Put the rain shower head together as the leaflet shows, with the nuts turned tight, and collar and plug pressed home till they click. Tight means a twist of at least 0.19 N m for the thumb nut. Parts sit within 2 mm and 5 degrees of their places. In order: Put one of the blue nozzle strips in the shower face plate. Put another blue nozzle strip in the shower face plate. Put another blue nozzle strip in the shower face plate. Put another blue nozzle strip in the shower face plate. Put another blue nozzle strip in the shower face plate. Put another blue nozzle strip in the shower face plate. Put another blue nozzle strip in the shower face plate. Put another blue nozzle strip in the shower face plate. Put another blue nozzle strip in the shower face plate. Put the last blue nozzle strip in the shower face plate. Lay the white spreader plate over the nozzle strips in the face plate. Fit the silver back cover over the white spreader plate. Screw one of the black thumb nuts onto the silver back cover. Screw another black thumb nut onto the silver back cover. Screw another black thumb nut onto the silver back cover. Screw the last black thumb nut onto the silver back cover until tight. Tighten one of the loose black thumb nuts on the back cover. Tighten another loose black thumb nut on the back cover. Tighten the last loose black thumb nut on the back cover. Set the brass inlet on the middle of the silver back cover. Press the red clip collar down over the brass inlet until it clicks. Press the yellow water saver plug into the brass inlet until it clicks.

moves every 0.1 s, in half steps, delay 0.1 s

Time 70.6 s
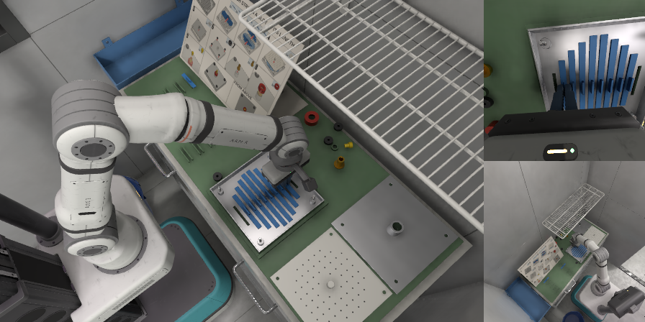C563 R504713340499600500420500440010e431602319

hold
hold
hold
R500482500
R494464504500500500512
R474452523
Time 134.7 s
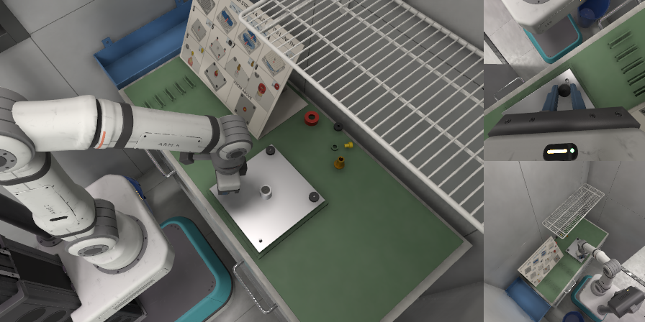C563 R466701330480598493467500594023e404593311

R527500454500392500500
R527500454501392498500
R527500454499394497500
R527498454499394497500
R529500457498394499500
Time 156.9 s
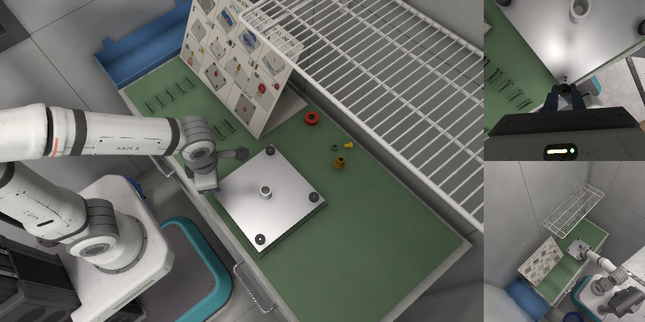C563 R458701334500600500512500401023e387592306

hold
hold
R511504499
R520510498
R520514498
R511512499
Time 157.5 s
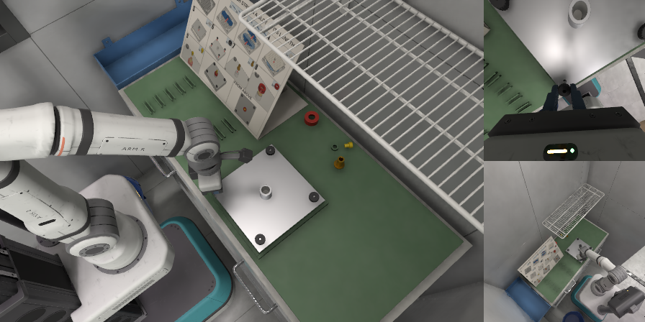C563 R462703334499600500512500401023e390592307

R503510499
R500510500
hold
hold
hold
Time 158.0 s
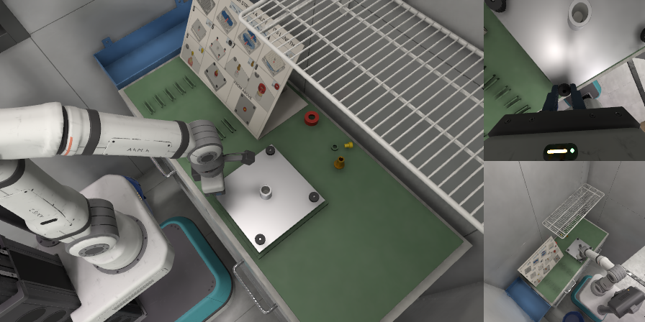C563 R462705334499600500512500401023e392592308

R502500501
R502496501
hold
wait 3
R500498500
hold
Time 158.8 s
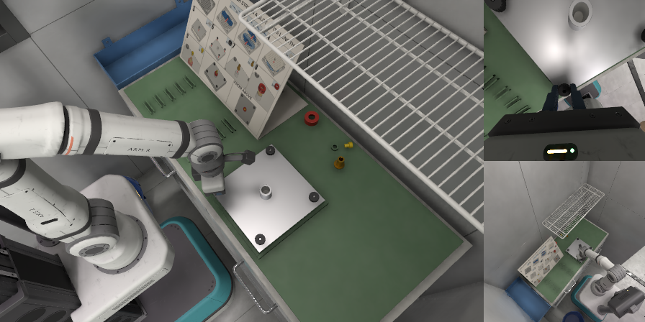C563 R462704334499600500512500401023e392592308

R498498499
R499500497
hold
R501500496
hold
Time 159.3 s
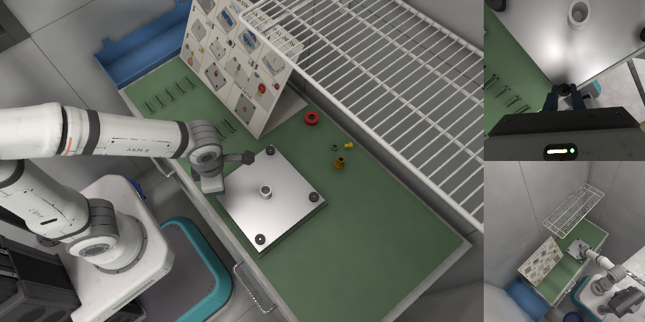C563 R462704334500600500512500401023e391592307

R503500497
R504502499
R503502503
R503502505
R501502504
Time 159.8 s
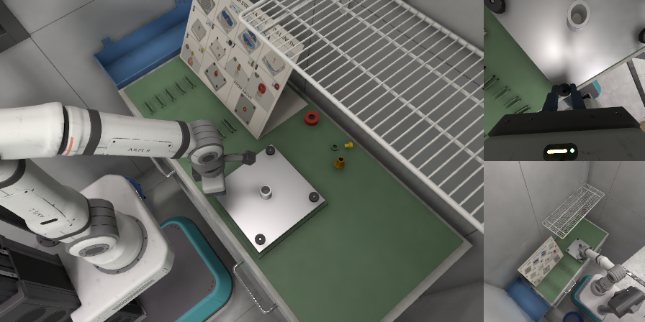C563 R462704334499600500512500401023e392592308

R499502504
R497502503
R495502503
R496502501
R496502499
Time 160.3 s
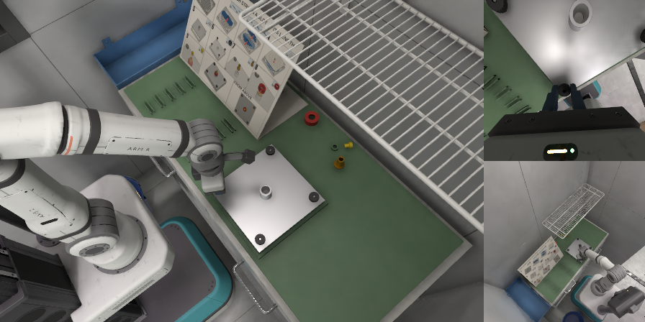C563 R462704334500600500512500401023e391592308

R499500497
R501500496
R501500496
R503500497
hold
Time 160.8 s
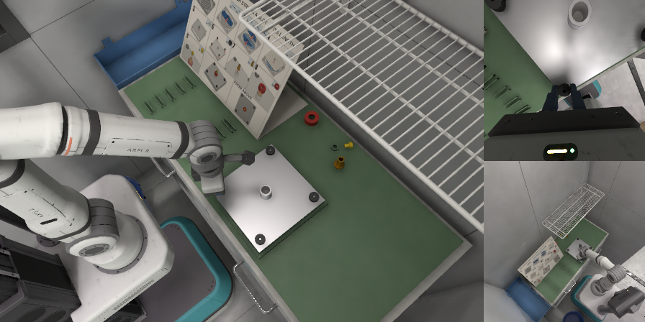C563 R462704334499600501512501401023e391592307

R505498497
R504498499
hold
R502500501
R502502501
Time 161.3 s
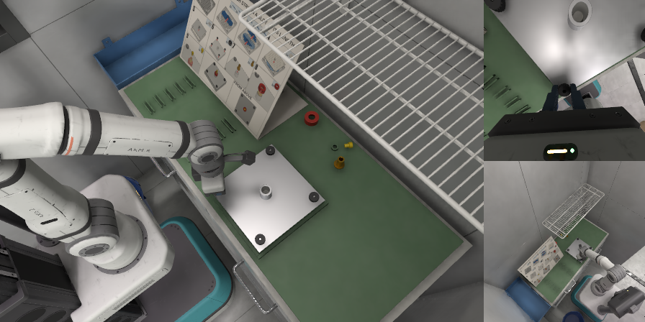C563 R462704334499600500512500401023e392592308

hold
R500502500
hold
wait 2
R500504500
R500508500
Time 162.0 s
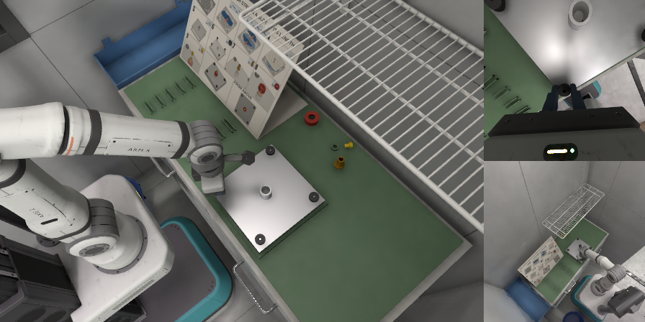C563 R462705334500600500512500401023e392592308

R500510500
R500510500500506500500
R500506500500546500500
R502502501500588500500
R503498499500610500500
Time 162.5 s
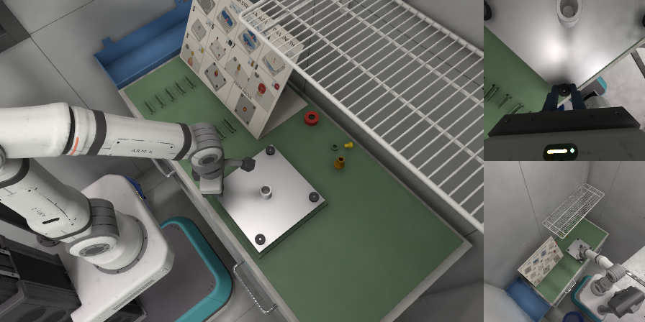C563 R461707334500600500471500404023e393592308

R503498499500614500500
R503498499500614500500
R503498499500614500500
R503498499500614500500
R501498498500614500500
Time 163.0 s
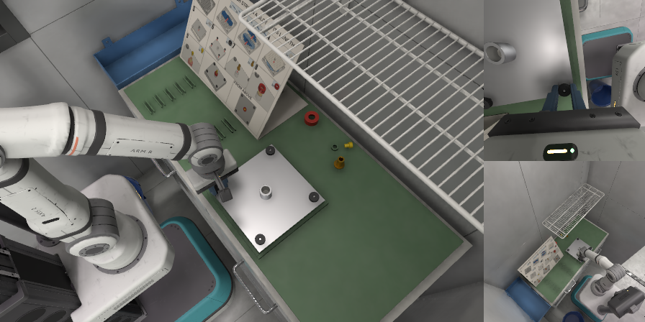C563 R462707334500600500403500477023e393592308

R501498498499614502500
R501498498499616502500
R501498498499616502500
R501498498500614500500
R501498498500614500500
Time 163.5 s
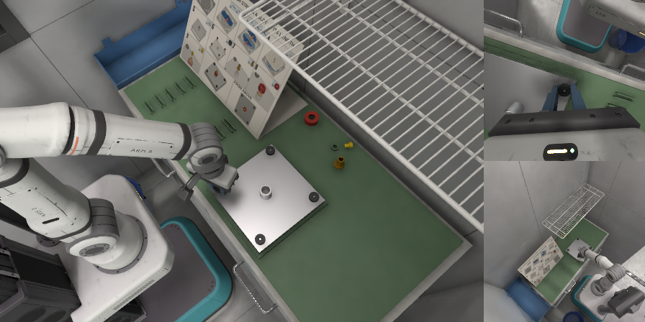C563 R462707334500600500424500565023e393592308

R501498498501614503500
R501498498501614503500
R501498498500616500500
R500498500500616500500
R500498500500614500500
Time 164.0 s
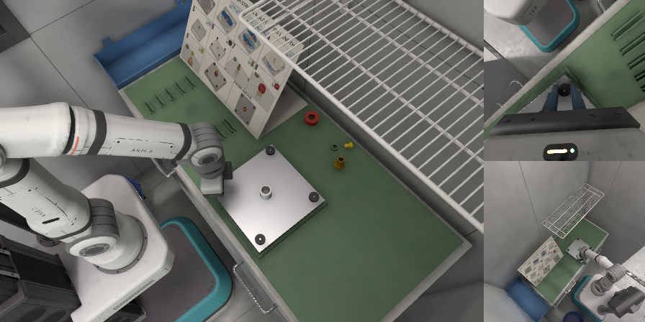C563 R462707334500600500518500598023e393592308

R500498500500614500500
R500498500502614501500
R500498500502614501500
R500498500500614500500
R500498500500614500500
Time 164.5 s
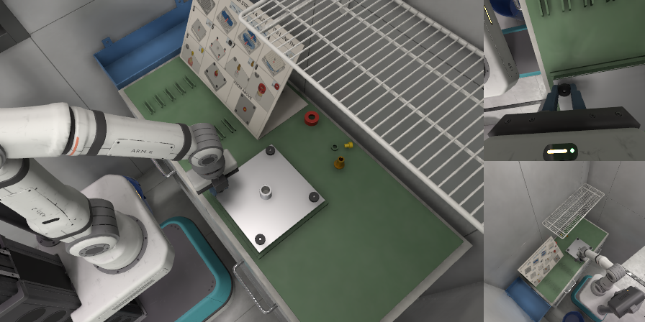C563 R462707334500600500594500534023e393592308

R500498500500616500500
R500498500500616500500
R500498500502614501500
R502498501502614501500
R502496501500606500500
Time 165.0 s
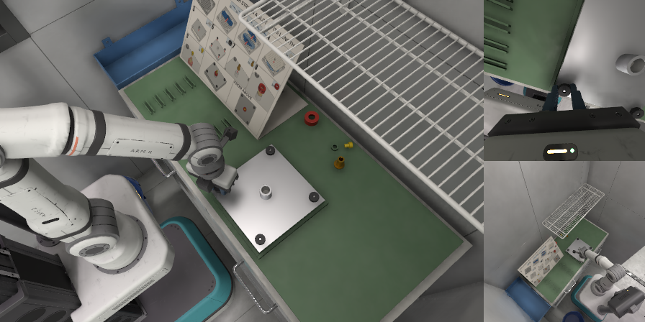C563 R462707334500600500570500428023e393592308

R502496501500568500500
R502498501500526500500
hold
R503496499500500500500
R503496499500500500510
R503498499500500500509
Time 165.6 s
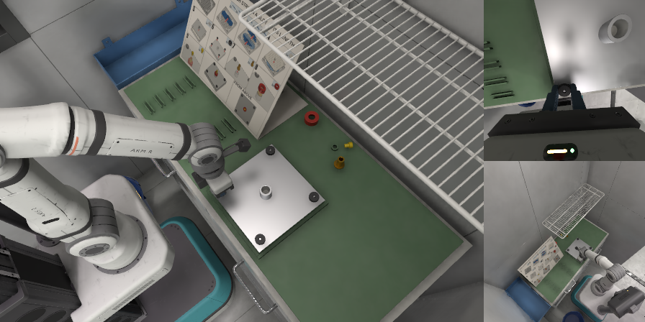C563 R462707334500600500553500415023e393592308

R502498501
hold
hold
hold
R498500499500452500500
R498500499500406500500
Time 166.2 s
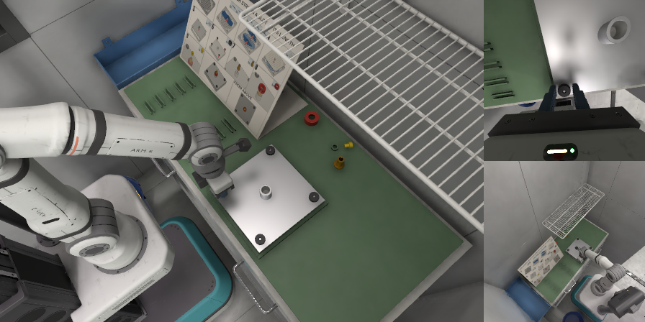C563 R462707334500600500556500417032e393592308

R500500500500386500500
R500500500500384500500
R500500500500384500500
R500498500500384500500
R500498500500384500500
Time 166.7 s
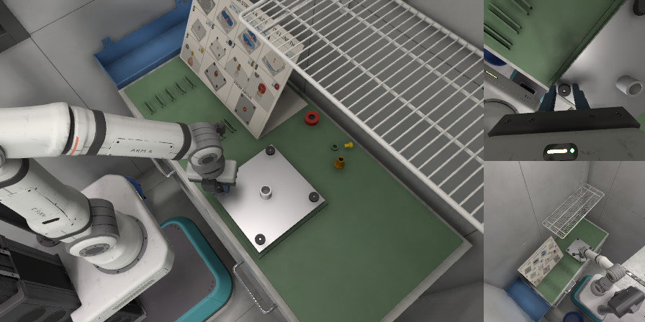C563 R462707334500600500600500506032e393592308

R500500500500384500500
R501500498500384500500
R501500498500384500500
R500500500500384500500
R499500502500384500500
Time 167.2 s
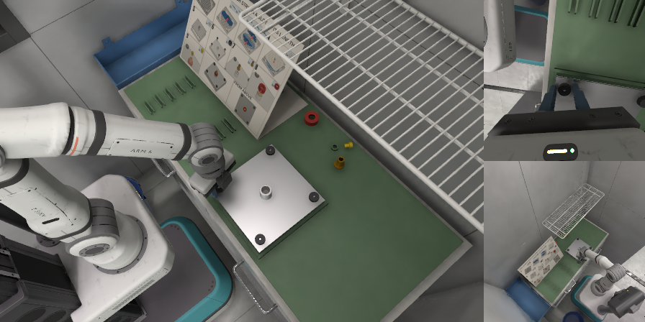C563 R462707334500600500534500594032e393592308

R500500500500384500500
R500500500500384500500
R500500500500384500500
R500500500501384498500
R500500500501384498500
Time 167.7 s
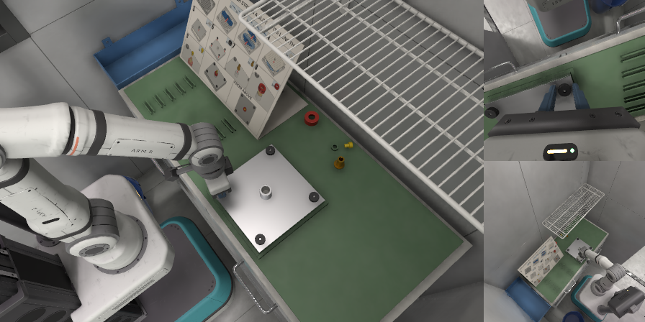C563 R462707334500600500435500576032e393592308

R500498500500384500500
R500498500498384499500
R500500500500384500500
R500500500500384500500
R500500500501384498500
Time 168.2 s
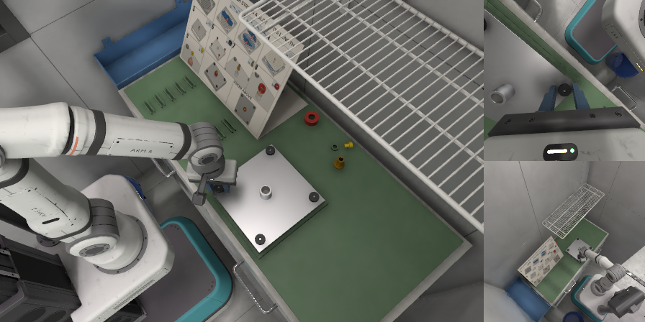C563 R462707334499600500400499491032e393592308

R500500500501384498500
R500500500500384500500
R502500501500384500500
R500500500500392500468
R499498497501432498500
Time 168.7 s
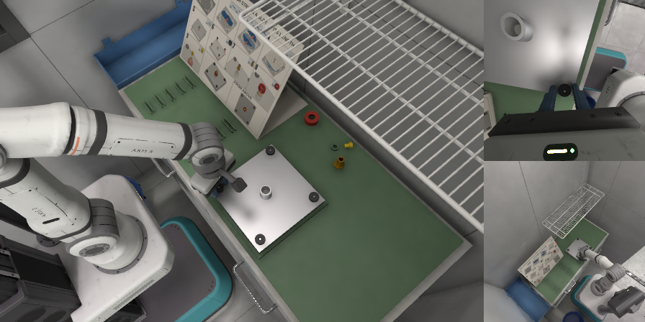C563 R462707334499600500459500409032e393592308

R500500500501474498500
R500500500500496500500
hold
hold
R500500500500508500500
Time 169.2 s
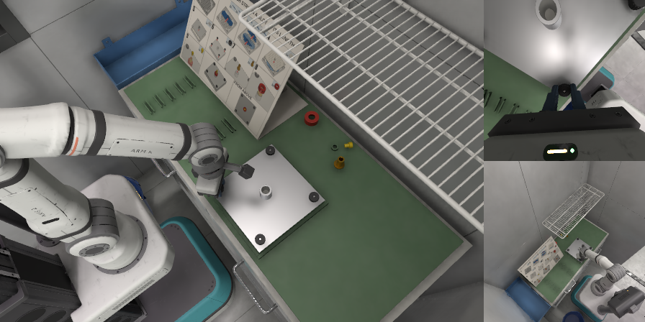C563 R462707334500600500478500402023e393592308

R500500500500546500500
R500500500500590500500
R500500500499612502500
R500500500499616502500
R500500500500616500500
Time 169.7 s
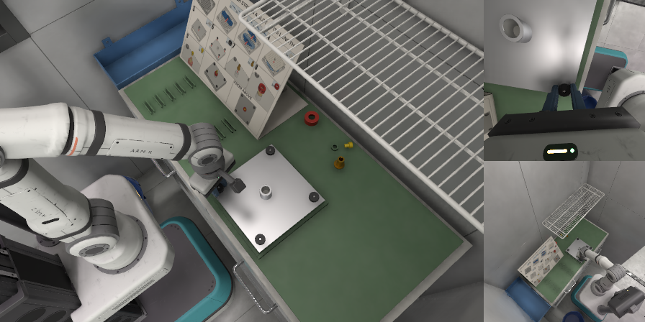C563 R462707334500600500424500435023e393592308

R500500500500616500500
R500500500499616502500
R500500500499616502500
R502500501500616500500
R502500501502616501500
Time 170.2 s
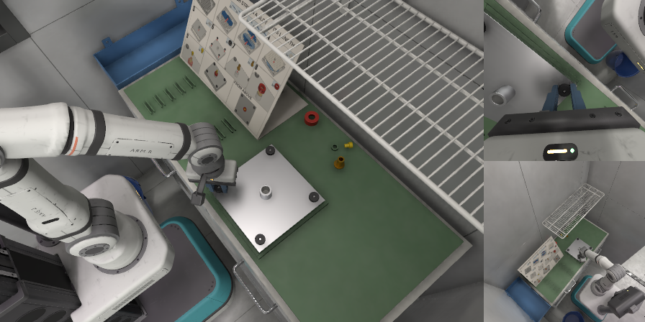C563 R462707334500600500410500544023e393592308

R502500501502616501500
R502500501500616500500
R502500501500616500500
R502500501502616501500
R502500501502616501500
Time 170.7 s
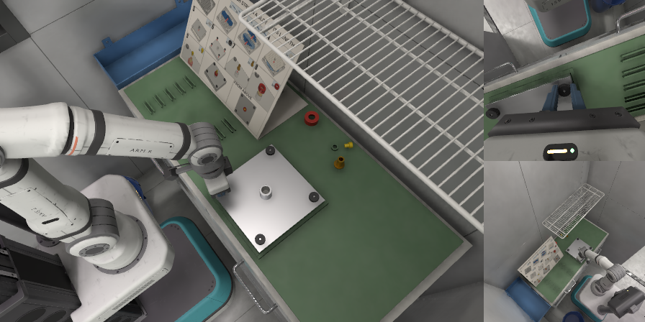C563 R461707334500600500483500599023e393592308

R503500499500616500500
R503500499500616500500
R503500499500616500500
R503500499500616500500
R503500499500616500500
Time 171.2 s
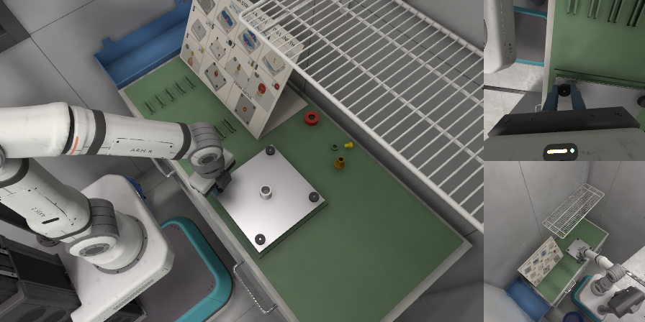C563 R462707334500600500584500555023e393592308

R501500498500618500500
R501500498500616500500
R501500498500616500500
R501500498502616501500
R501500498502616501500
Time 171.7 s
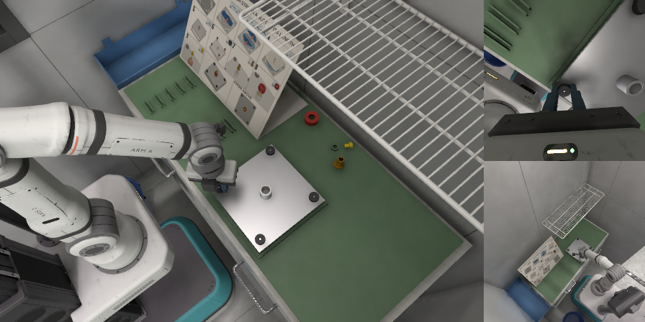C563 R462707334500600500593500463023e393592308

R501500498500608500500
R501500498499570502500
hold
hold
R501500498500500500500
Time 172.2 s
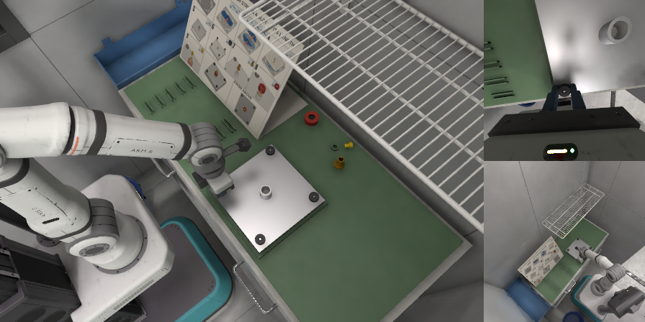C563 R462707334500600500554500416023e393592308

hold
hold
R501500498500498500510
R501500498500498500508
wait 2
R499500502500492500500
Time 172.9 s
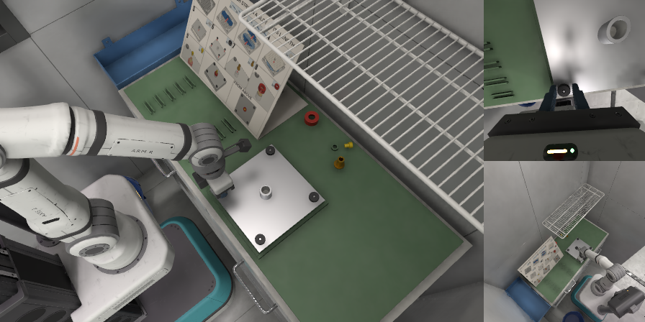C563 R462707334500600500554500416031e393592308

R500500500500454500500
R500500500500410500500
R500498500500388500500
R500498500500384500500
R500500500500384500500
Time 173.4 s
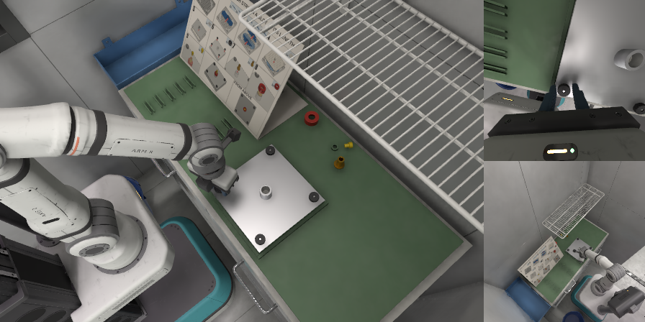C563 R462707334500600500597500475031e393592308

R500500500501384498500
R500500500501384498500
R498500499500384500500
R500500500500384500500
R500500500500384500500
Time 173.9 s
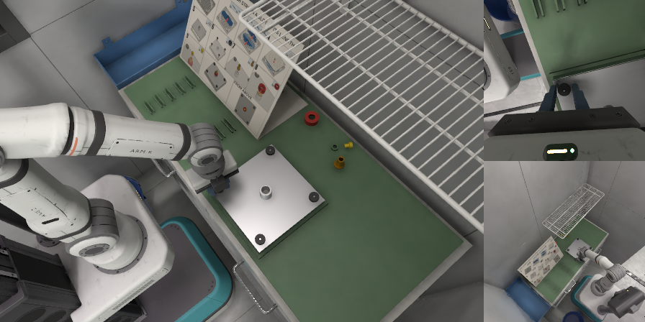C563 R462707334500600500577500564031e393592308

R500500500500384500500
R500500500500384500500
R500500500500384500500
R500500500500384500500
R500500500501384498500
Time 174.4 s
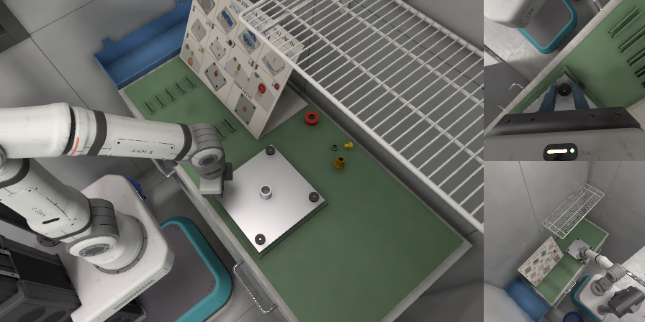C563 R462707334500600500482500598031e394592308

R500500500501384498500
R500498500498384499500
R500498500498384499500
R500500500500384500500
R498500499500384500500
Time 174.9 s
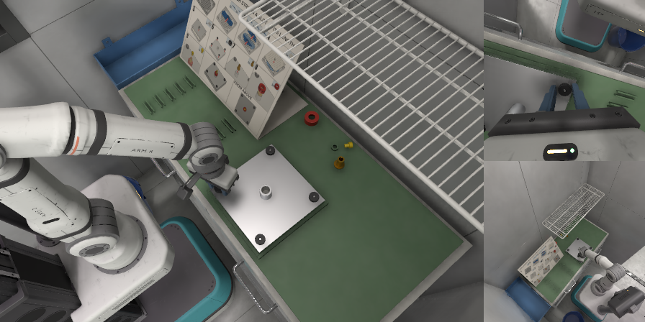C563 R462707334500600500405500532031e393592308

R500500500501384498500
R500500500501384498500
R501500498500386500500
R500500500500384500500
R500500500500384500500
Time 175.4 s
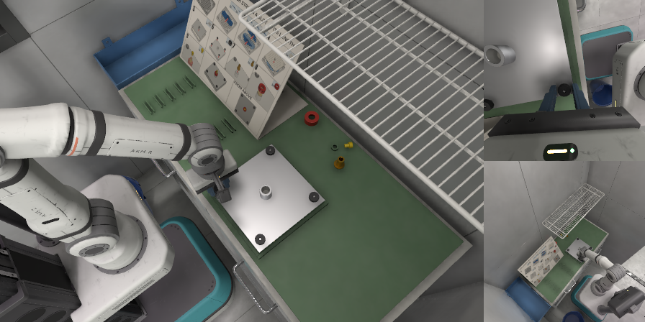C563 R462707334500600500425500434031e393592308

R500500500501392498469
R500500500500432500500
R500500500500474500500
hold
R500500500500508500500
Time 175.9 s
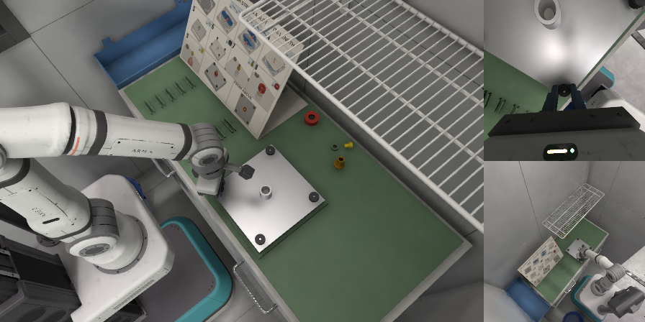C563 R462707334500600500478500402023e393592308

R500500500500546500500
R500500500500590500500
R500500500500612500500
R500500500500616500500
R500500500500616500500
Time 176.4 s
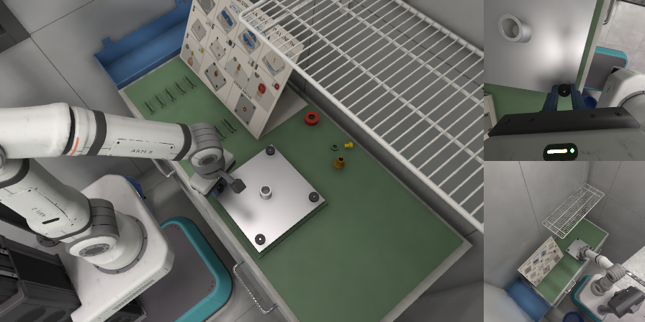C563 R462707334500600500418500443023e393592308

R500500500499616502500
R500500500499616502500
R500500500500616500500
R502500501502616501500
R502500501502616501500
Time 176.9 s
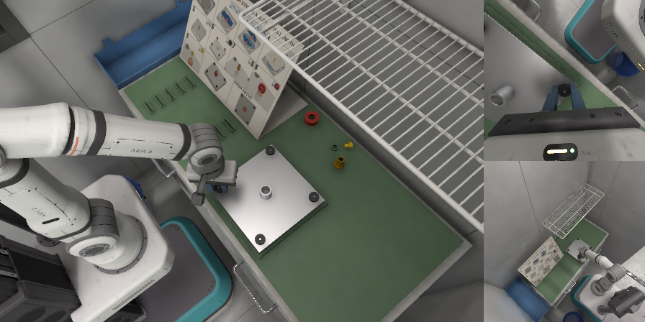C563 R462707334500600500406500534023e393592308

R502498501500616500500
R502498501500616500500
R502500501502616501500
R502500501502616501500
R502500501502616501500
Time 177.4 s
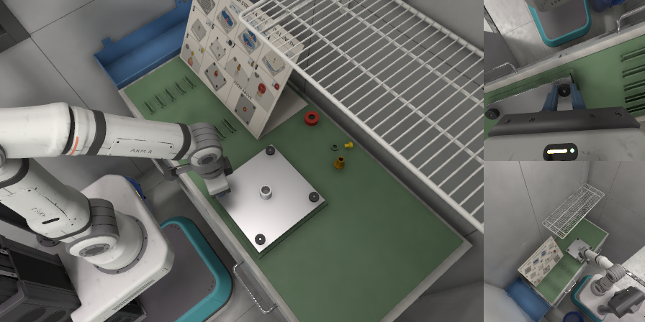C563 R461707334500600500483500599023e393592308

R503500499500616500500
R503498499500616500500
R503498499500616500500
R503498499500616500500
R503498499500616500500
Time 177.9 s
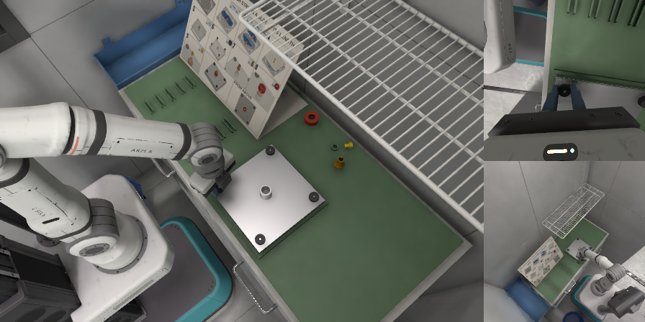C563 R462707334500600500584500555023e393592308

R503498499500616500500
R501498498500616500500
R501498498500616500500
R501498498502616501500
R501498498502616501500
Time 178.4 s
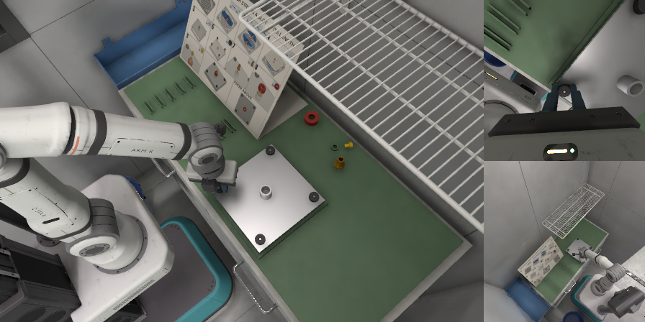C563 R462707334500600500589500454023e393592308

R501498498500610500500
R501498498499570502500
hold
R501498498500504500500
hold
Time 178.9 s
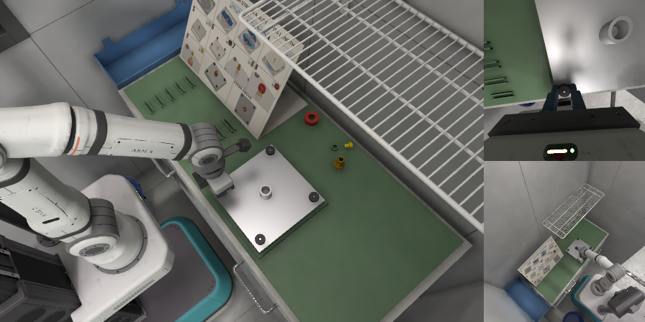C563 R462707334500600500554500416023e394592308

hold
R501498498500498500510
R501498498500498500508
hold
hold
R499500502500492500500
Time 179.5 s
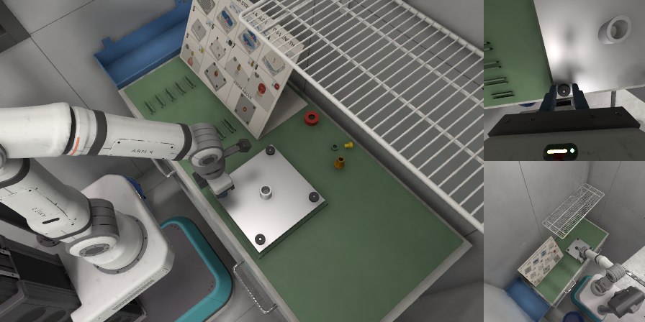C563 R462707334500600500554500416031e393592308

R500500500500454500500
R500500500500410500500
R500500500500388500500
R500500500500384500500
R500500500500384500500
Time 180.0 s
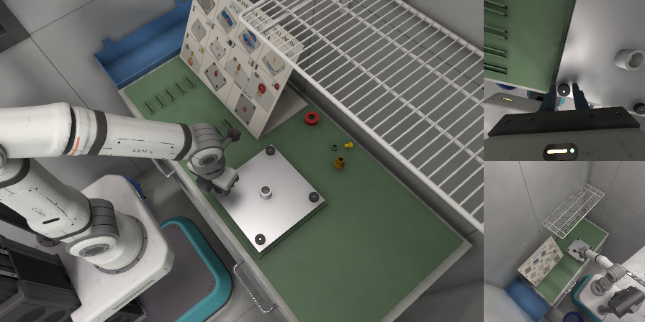C563 R462707334500600500594500465031e394592308

R500500500501384498500
R500500500501384498500
R498500499500384500500
R500500500500384500500
R500500500500384500500
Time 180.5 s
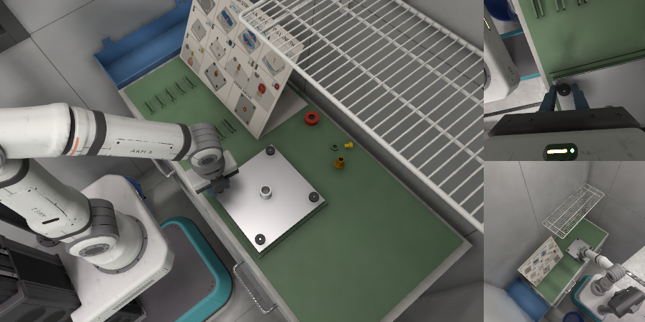C563 R462707334500600500569500572031e393592308

R500500500500384500500
R500500500500384500500
R500500500500384500500
R500498500500384500500
R500498500501384498500
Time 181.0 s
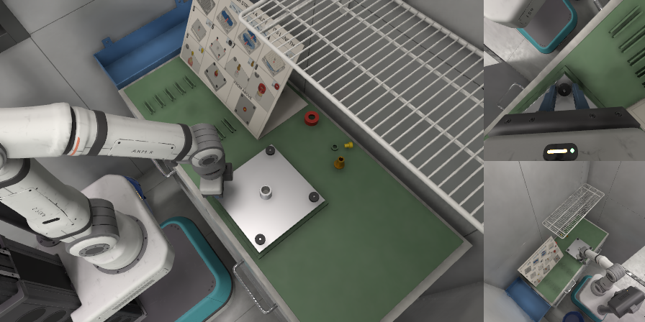C563 R462707334499600500471500596031e394592308

R500500500501384498500
R500500500498384499500
R500500500498384499500
R500500500500384500500
R498500499500384500500
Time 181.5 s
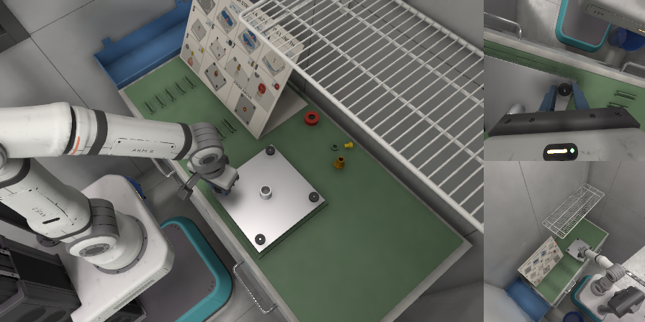C563 R462707334500600500402500522031e394592308

R500500500501384498500
R500500500501384498500
R500500500500384500500
R500500500500384500500
R500500500500384500500
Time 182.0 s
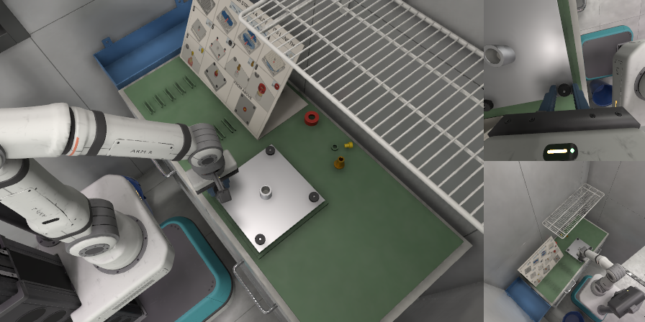C563 R462707334500600500426500433031e394592308

R501498498501392498469
R500498500500432500500
R500500500500474500500
hold
hold
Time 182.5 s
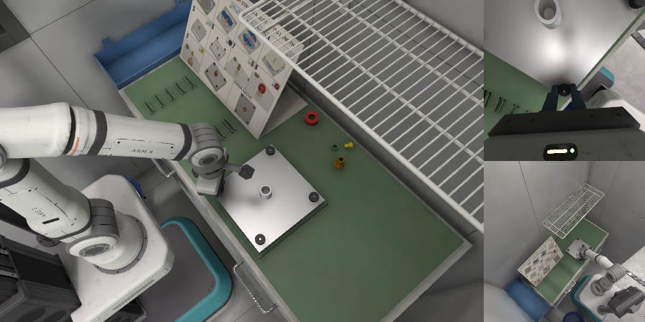C563 R462707334500600500479500402023e393592308

hold
R500500500500508500500
R500500500500548500500
R500500500500590500500
R500500500500612500500
